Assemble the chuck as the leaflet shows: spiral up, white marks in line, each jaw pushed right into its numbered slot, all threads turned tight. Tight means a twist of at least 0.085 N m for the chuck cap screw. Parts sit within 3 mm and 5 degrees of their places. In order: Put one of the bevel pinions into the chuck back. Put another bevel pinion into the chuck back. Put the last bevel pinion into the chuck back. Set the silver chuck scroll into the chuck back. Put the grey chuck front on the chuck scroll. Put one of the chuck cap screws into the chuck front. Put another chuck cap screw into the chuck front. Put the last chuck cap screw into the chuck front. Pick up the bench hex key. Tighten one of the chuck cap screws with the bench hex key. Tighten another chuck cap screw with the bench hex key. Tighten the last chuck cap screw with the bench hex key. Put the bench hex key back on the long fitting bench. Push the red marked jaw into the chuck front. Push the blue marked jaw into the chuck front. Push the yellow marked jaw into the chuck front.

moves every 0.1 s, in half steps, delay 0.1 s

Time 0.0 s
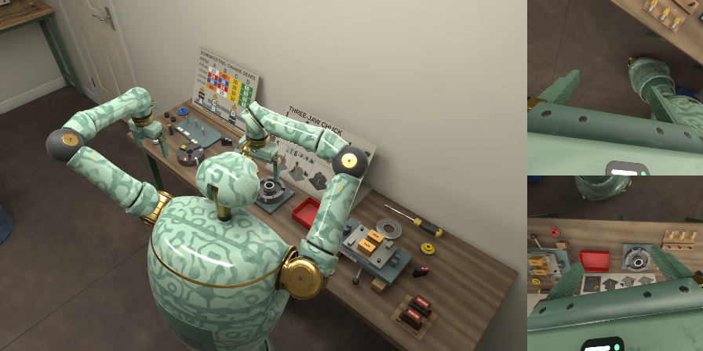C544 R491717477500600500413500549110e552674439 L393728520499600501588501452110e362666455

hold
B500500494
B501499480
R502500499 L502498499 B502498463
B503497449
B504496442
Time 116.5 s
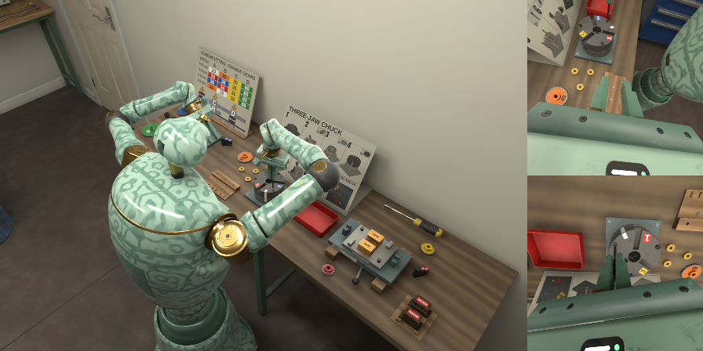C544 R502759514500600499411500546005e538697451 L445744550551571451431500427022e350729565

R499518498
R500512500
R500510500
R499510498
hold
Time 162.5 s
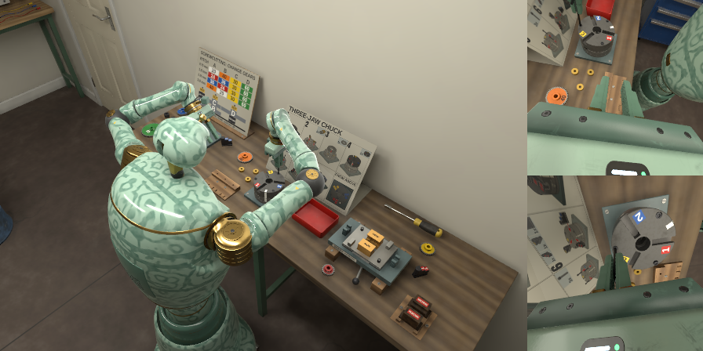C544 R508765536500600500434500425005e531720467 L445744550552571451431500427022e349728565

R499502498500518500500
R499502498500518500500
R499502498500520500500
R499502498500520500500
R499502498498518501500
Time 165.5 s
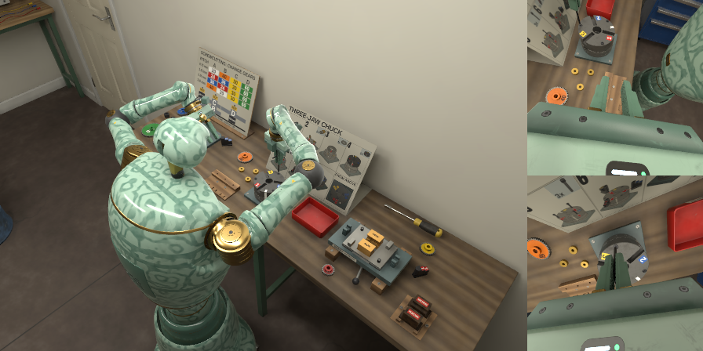C544 R508761537500600500573500431005e529711467 L445744551551571451431500427022e350729565

R497496499501388502500
R499498498500388500500
R499498498500388500500
R497496499500388500500
R497496499500390500500
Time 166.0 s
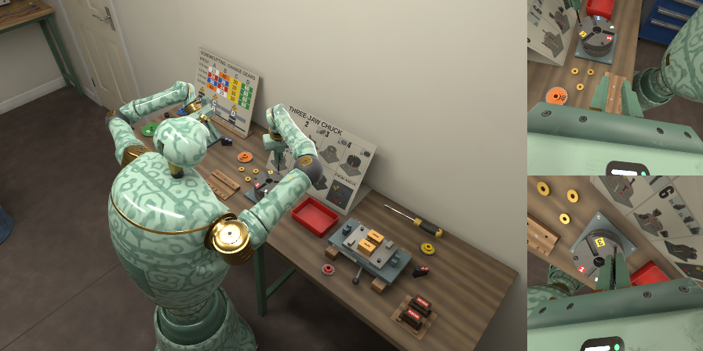C544 R508761537500600500595500530005e528706467 L445744550551571451431500427022e350729565

R499496498501388502500
R498496496501388502500
R498496496502396499500
R499498498500434500500
hold
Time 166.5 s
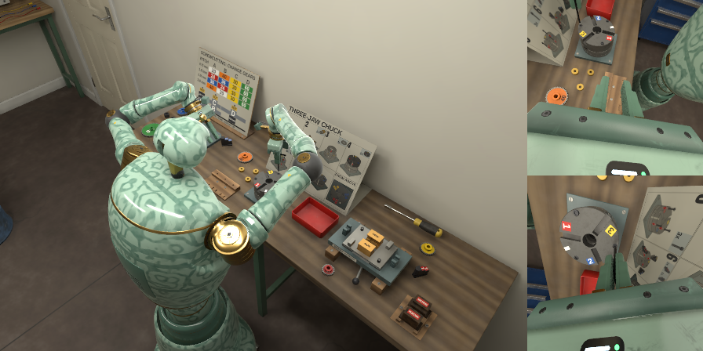C544 R507760537500600500527500596005e528703466 L445744550551571451431500427022e350729565

hold
R499498498
R499500498
R499508498
R501518497e505518502
R501518497
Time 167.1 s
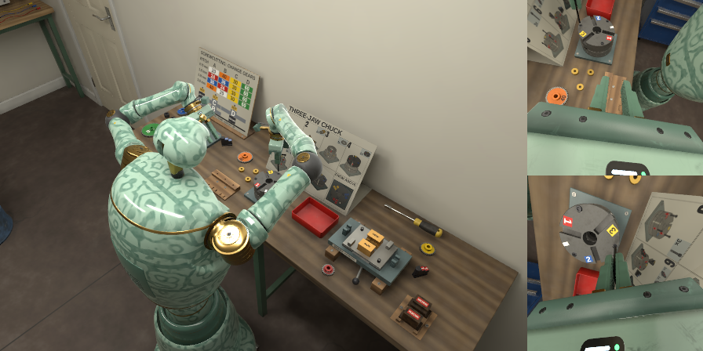C544 R507761537500600500523500597005e527703467 L445743550552571451431500427022e350729565

R499512498
R499510498
R499508498
R499506498
R499504498500504500500
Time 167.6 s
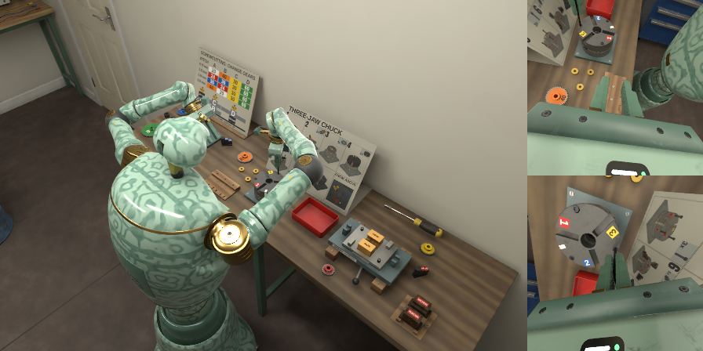C544 R507764536500600500523500597005e528706467 L445743550552571451431500427022e349729565

R499504498500524500500
R500504500500544500500
R500504500498554501500
R502504499498558501500
R502504499500558500500
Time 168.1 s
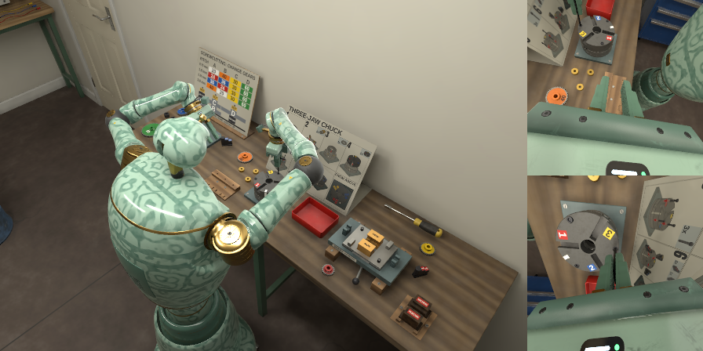C544 R507764537500600500549500587005e529707467 L445744550551571451431500427022e350729565

R500504500500558500500
R500504500499558498500
R500504500499558498500
R502504499500558500500
R502504499500558500500
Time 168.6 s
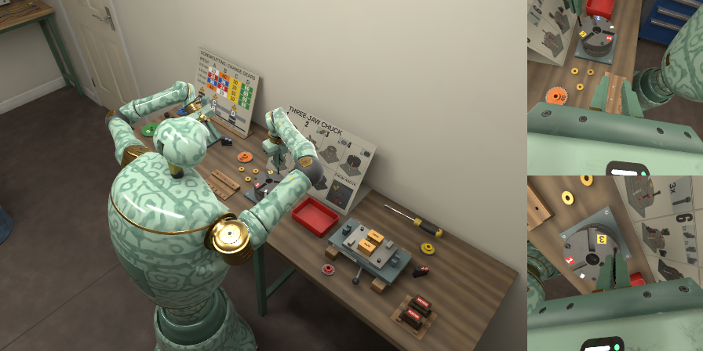C544 R507765537500600500587500549005e529708467 L445744550552571451431500427022e350729565

R502504499498558501500
R502504499498558501500
R502504499500560500500
R502504499500558500500e503516501
R500500500500492500500
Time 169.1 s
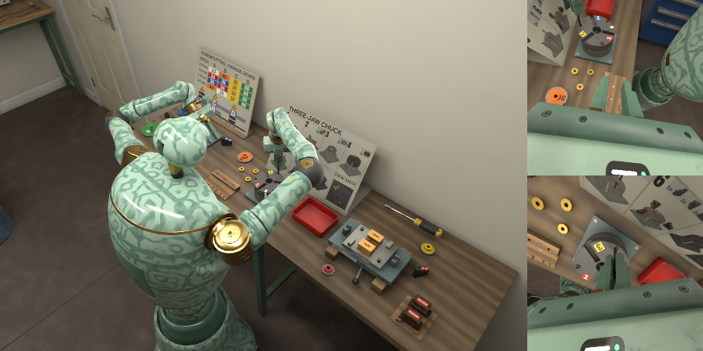C544 R508765537500600500600500498005e529709467 L445743550552571451431500427022e350729565

hold
hold
hold
hold
R500500500500508500500
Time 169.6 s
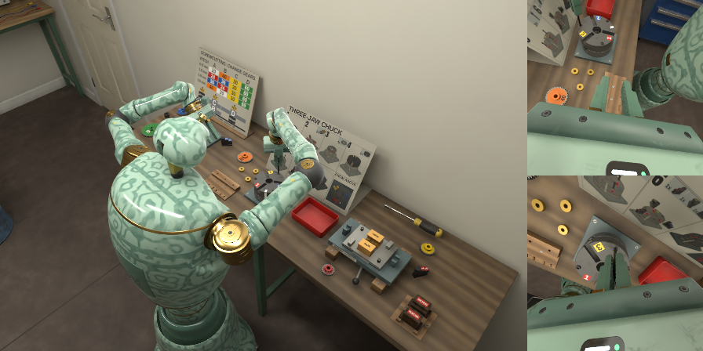C544 R508765537500600500600500501005e529710467 L445744550551571451431500427022e349728565

R500500500500516500500
R500500500500520500500
R500500500500518500500
R500500500500518500500
R500500500500498500500
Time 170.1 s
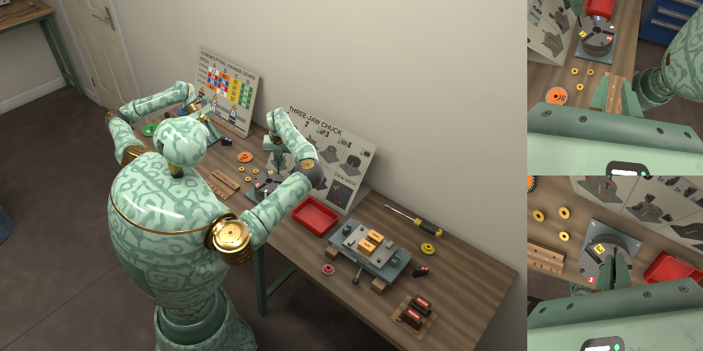C544 R507765537499600500599501488005e529710467 L445743550551571451431500427022e349728565

hold
hold
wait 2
R500494500
R500486500
R500476500
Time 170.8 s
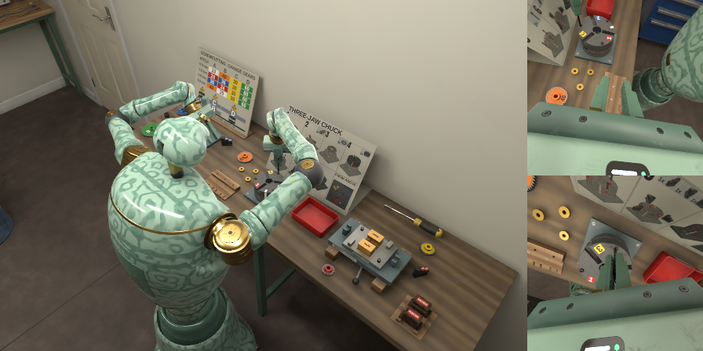C544 R508765537499600500600501490005e529710467 L445744551551571451431500427022e349729565

R497466499502494499500
R488464495502462499500
R474482489500428500500
R469498490500408500500
R469500490500400500500
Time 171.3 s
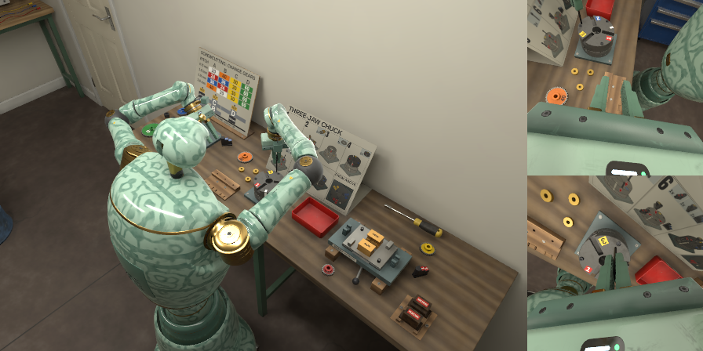C544 R504760536500600500596500528005e528705467 L445743550552571452431500427022e349728565

R468498488500398500500
R465496487500398500500
R466496489500400500500
R469498490500398500500
R468498488500398500500
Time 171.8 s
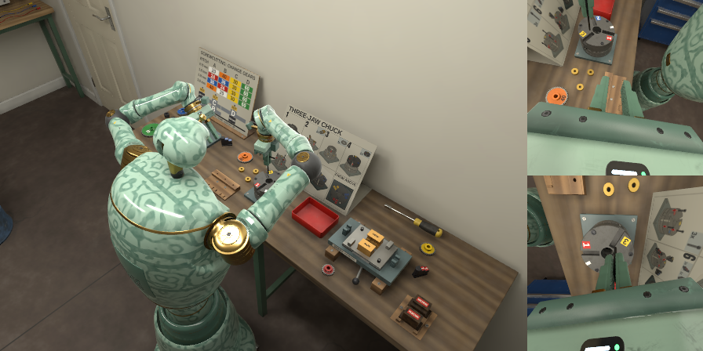C544 R495759533501600500532500595005e526701467 L445744551551571451431500427022e349728565

R466496489501398502500
R469496490501400502500e495494503
R469496490500404500500e493494504
R475496491500418500500e493494504
R480498493500440500500
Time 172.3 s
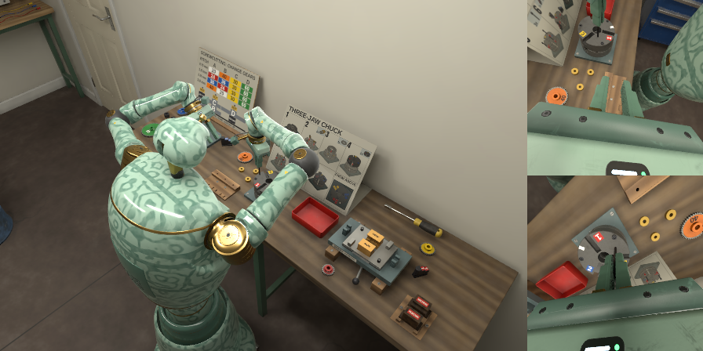C544 R487759531500600500449500586005e525699468 L445744550551571451431500427022e350729565

R489498497500468500500
hold
hold
hold
R500510496
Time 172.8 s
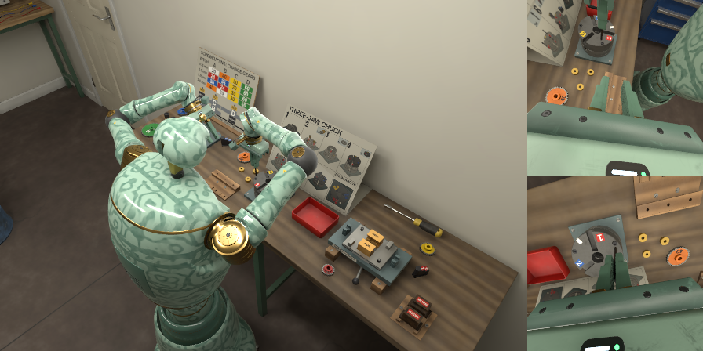C544 R485759530500600500427500568005e524698469 L445744551551571451431500427022e349729565

R497522495
R498520496
R499514498
R499510498
R499512498
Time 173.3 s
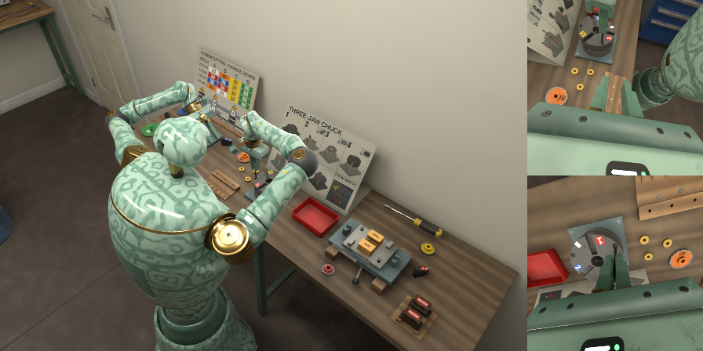C544 R485762530500600500427500568005e524700469 L445744550551571451431500427022e349729565

R500514500
R500514500498506501500
R500512500498546501500
R500512500498590501500
R500512500498608501500
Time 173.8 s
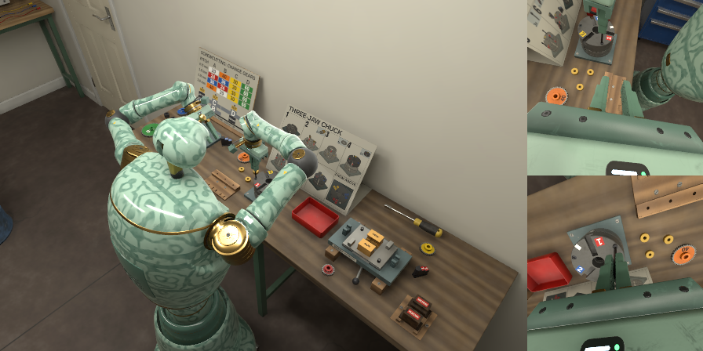C544 R484762530501600500445500584005e524701469 L445744550552571451431500427022e349729565

R500512500498612501500
R500512500500614500500e505526504
R502512499500614500500
R502512499498614501500
R503506501498614501500
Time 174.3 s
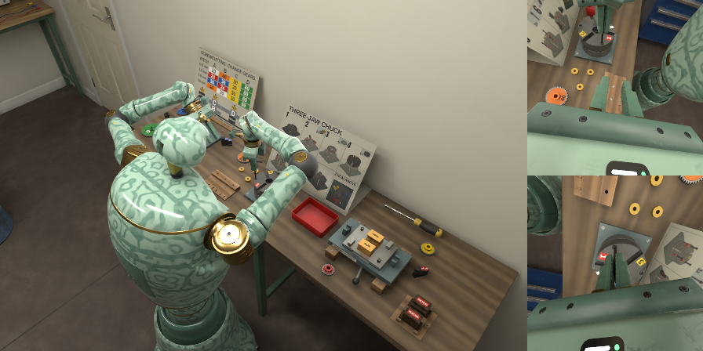C544 R484763530500600501546500589005e525706470 L445744550552571451431500427022e349728565

R503504501499612498500
R503504501499612498500
R503506501500614500500e504526503
R502506499500614500500
R502506499500612500500
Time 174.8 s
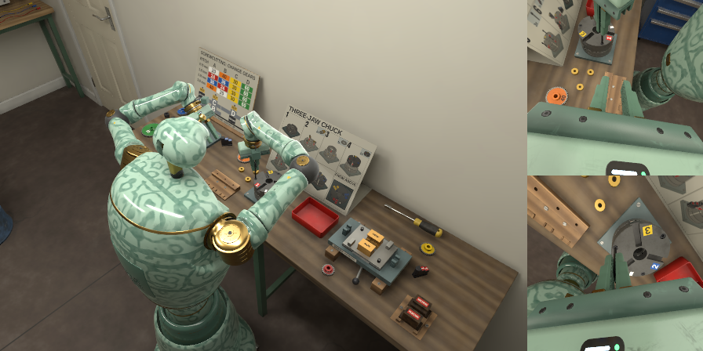C544 R485763530500600500599500513005e526710470 L445743550552571451431500427022e349728565

R502506499500614500500
R502506499500614500500
R502504499500612500500e503532501
R502504499500612500500
R502504499501614502500
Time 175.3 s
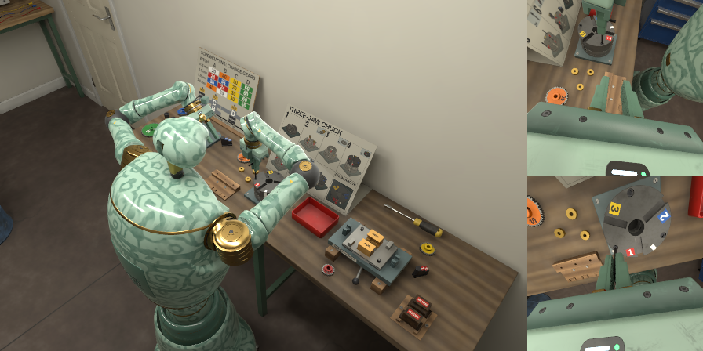C544 R485763530500600500560500420005e527715470 L445743550552571451431500427022e349728565

R500504500501614502500
R500504500500614500500
R500504500500612500500
R500504500501614502500
R500504500501614502500
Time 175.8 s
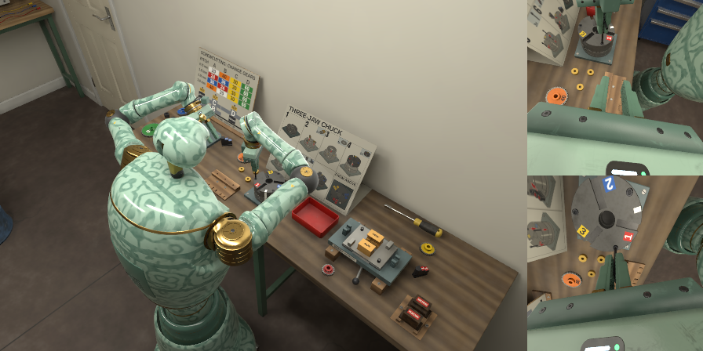C544 R485764529501600499450500414005e526723471 L445743550552571451431500427022e349728565

R500504500503604501500
R500504500503566501500
hold
hold
R501504502500502500500
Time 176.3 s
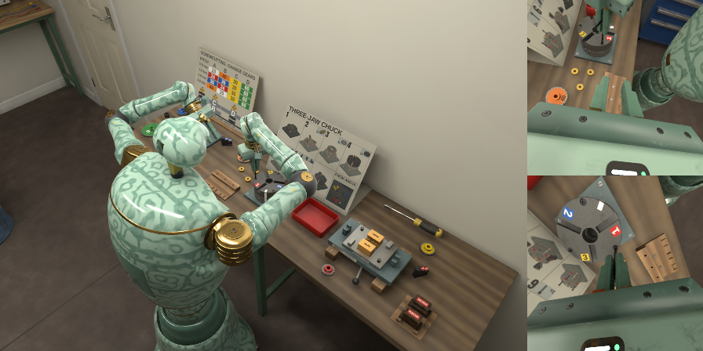C544 R485764529500600500409500458005e526727471 L445743550552571452431500427022e349728565

hold
hold
R501496502
R501490502502492499500
R503486501502450499500
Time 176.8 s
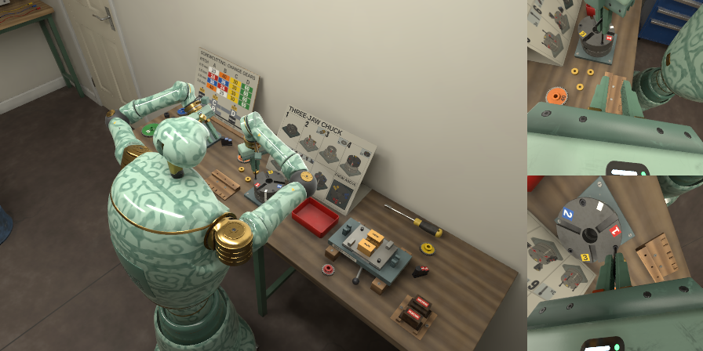C544 R485763529500600499410500456005e525726472 L445744550551571451431500427022e349728565

R502490499502406499500
R500494500500388500500
R501496502500386500500
R501496502500384500500
R500496500500384500500
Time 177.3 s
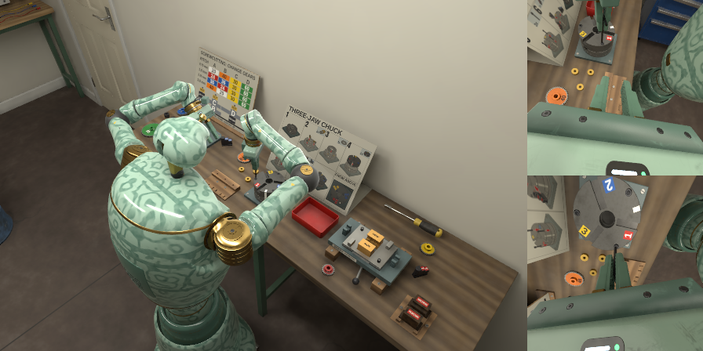C544 R485761530500600500478500403005e526719471 L445744551552571451431500427022e349728565

R498496501500384500500
R498498501502384499500
R498498501502384499500
R499496498500384500500
R497496499500384500500
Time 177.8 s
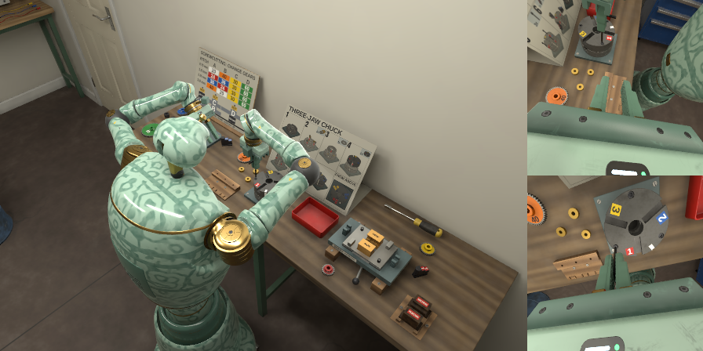C544 R485761530500600500584500446005e526709470 L445744550551571451431500427022e349728565

R497498499500384500500e497486499
R497498499500384500500
R499496498500384500500
R499496498500384500500
R499498498500384500500
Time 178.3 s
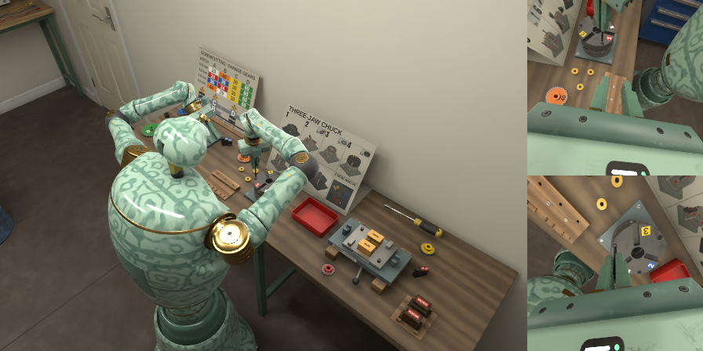C544 R485760530500600500586500550005e525704469 L445743550551571451431500427022e349728565

R499498498500384500500
R499496498500384500500
R499496498500384500500
R499496498501384502500
R501496497501384502500e501494497
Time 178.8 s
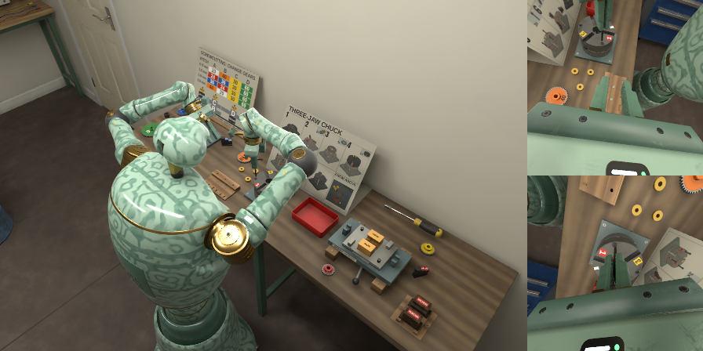C544 R484760530500600500494500600005e524700469 L445744550551571451431500427022e349728565

R501498497500384500500
R501498497500384500500
R501498497500392500500
R501498497502432499500
R499498498
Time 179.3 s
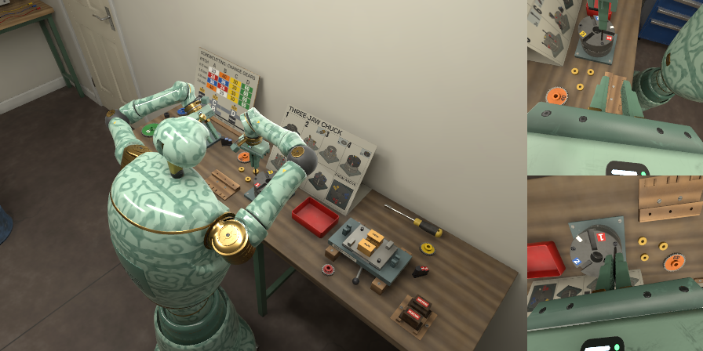C544 R485759530500600500417500556005e524698468 L445744550551571451431500427022e349728565

R500498500500496500500
hold
hold
R499510498
R496518497
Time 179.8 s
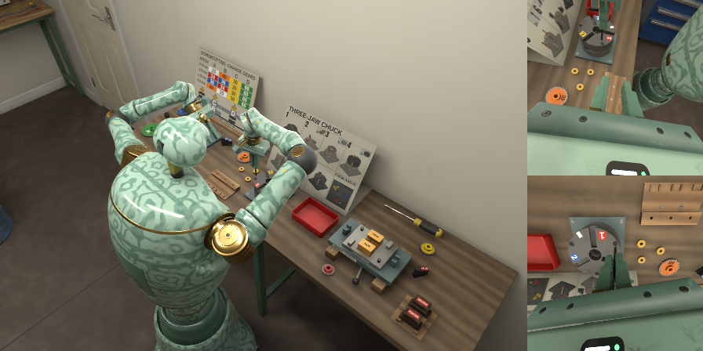C544 R485760530500600500414500552005e524698468 L445743550551571451431500427022e349728565

R496518497
R499512498
R502510499
R502510499
R500506500
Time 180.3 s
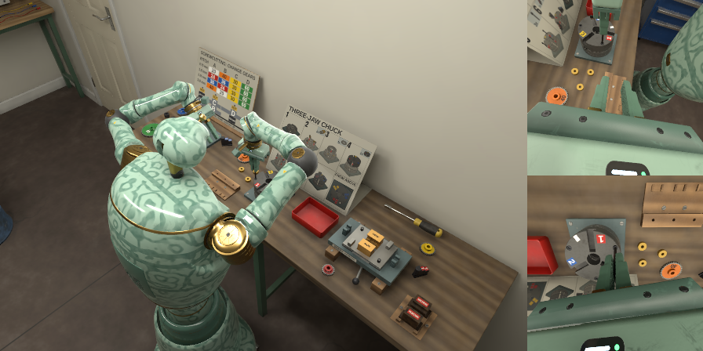C544 R484763530500600500414500552005e524700469 L445743550552571451431500427022e349728565

R500506500500508500500
R500506500500550500500
R500504500500594500500
R501504502500612500500
R501504502500616500500e503520505
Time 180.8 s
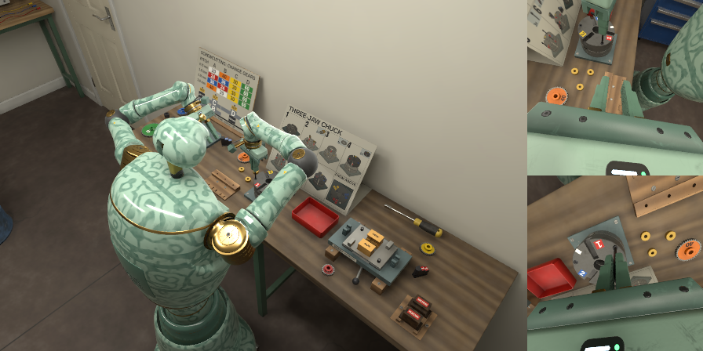C544 R484763530500600500457500590005e524701469 L445744550552571451431500427022e349728565

R501504502500618500500
R501504502500618500500
R501504502500618500500
R503504501500618500500
R503504501500618500500
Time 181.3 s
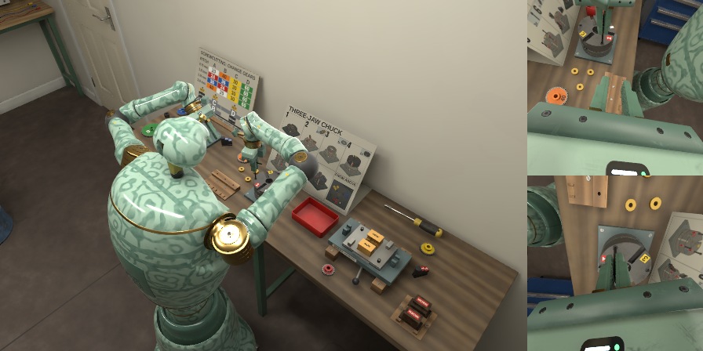C544 R484763530500600500561500579005e525705469 L445743550552571451431500427022e349728565

R503504501500618500500e505526502
R502506499499618498500
R502504499500618500500
R502504499500618500500
R502504499498618501500
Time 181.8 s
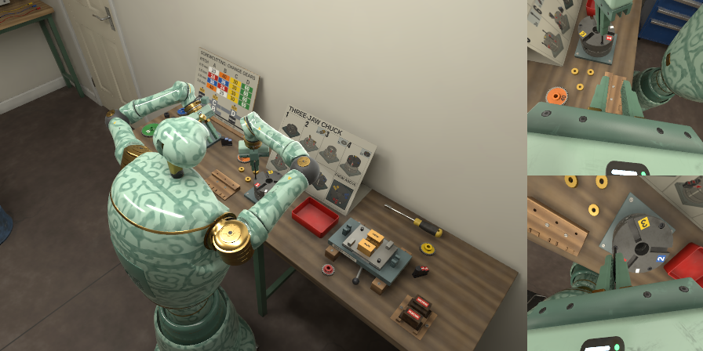C544 R485764530500600501598500481005e526710470 L445743550552571451431500427022e349728565

R502504499498618501500
R502504499500616500500e500528504
R501504497500616500500
R501504497500618500500
R501504497500618500500
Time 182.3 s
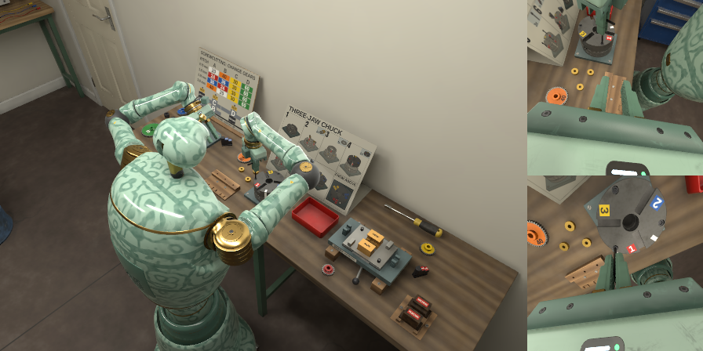C544 R485764530500600501538500407005e527715470 L445743550552571451431500427022e349728565

R501504497498618501500
R499504498501618502500e497536504
R499504498501618502500
R499504498501618502500
R500504500501610502500
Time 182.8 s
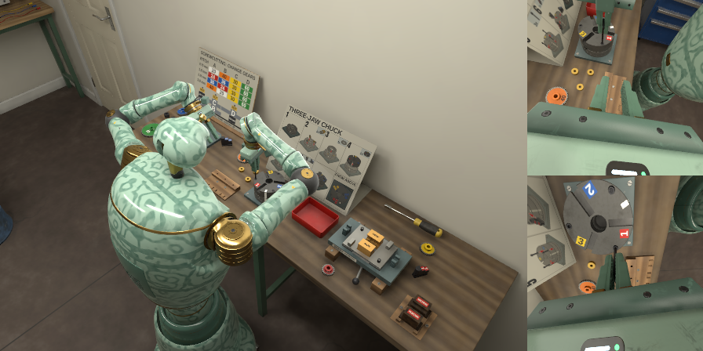C544 R485764529500600500434500425005e526723471 L445743550551571451431500427022e349728565

R500504500501568502500
R500504500501526502500
hold
hold
R500496500
R500490500500492500500
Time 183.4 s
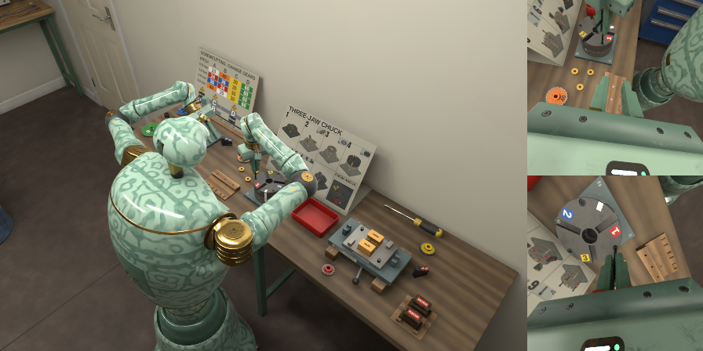C544 R485764529500600500409500458005e526726471 L445743550551571451431500427022e349728565

R501486502500450500500
R500490500501406497500
R502494499501388497500e504474498
R500496500500386500500
R500496500500384500500
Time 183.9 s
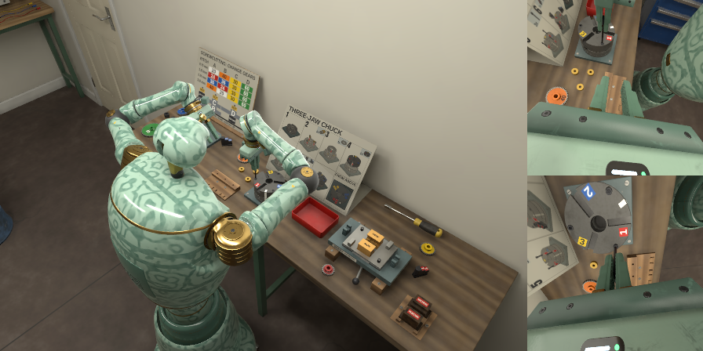C544 R485762529500600500457500410005e527720471 L445744550551571451431500427022e349729565

R500496500500384500500
R500496500500384500500
R499498503500384500500
R498498501502384499500
R497496499502384499500
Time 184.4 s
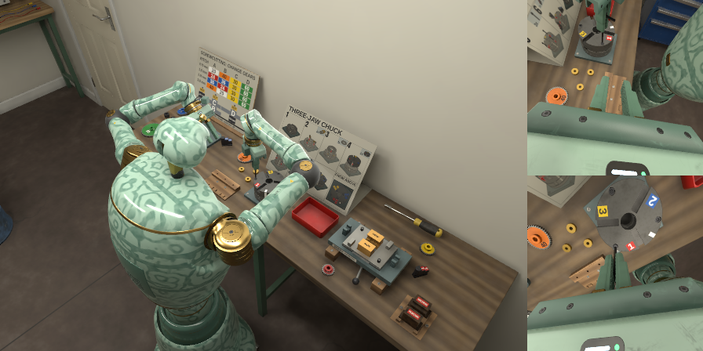C544 R485761530500600500552500415005e527713470 L445743550552571451431500427022e349729565

R499496498500384500500e497482499
R498498501500384500500
R498498501500384500500
R499496498500384500500
R499496498500384500500
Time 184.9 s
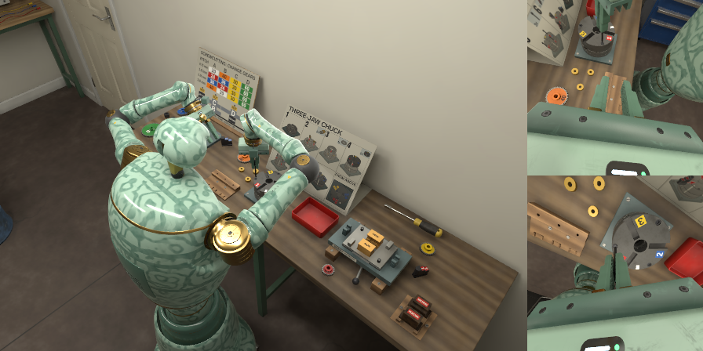C544 R485761530500600500600500508005e526707470 L445744551551571451431500427022e349729565

R499498498500384500500
R499496498502384499500
R499496498503384501500
R499496498500384500500e499494498
R499498498500382500500
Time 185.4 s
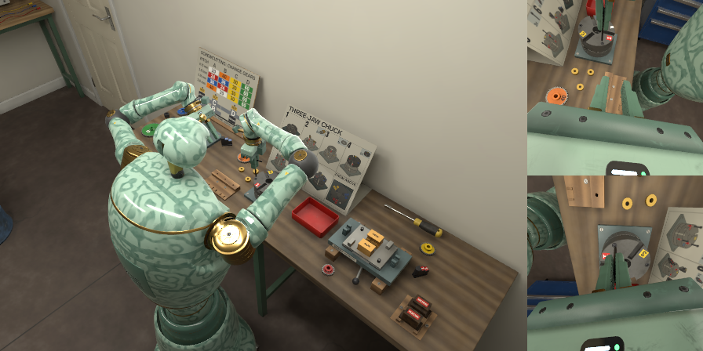C544 R485760530500600501527499596005e525702469 L445743550551571451431500427022e349728565

R498498496500384500500
R500498496500384500500
R501496497500384500500
R502496499500392500500
R500498500500432500500
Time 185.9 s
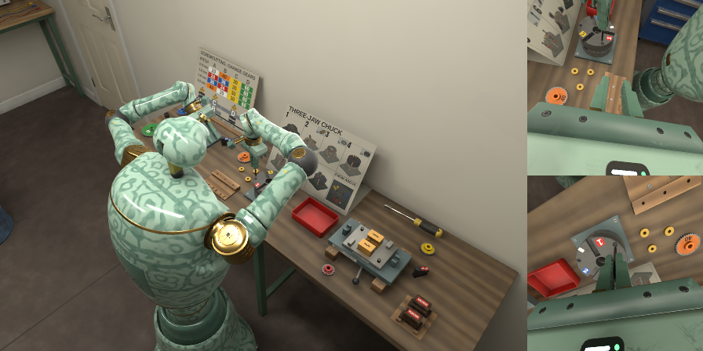C544 R485760530500600500434500575005e524699468 L445744550551571451431500427022e349728565

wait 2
R499498498500500500500
hold
R499500498
R499510498
R499518498
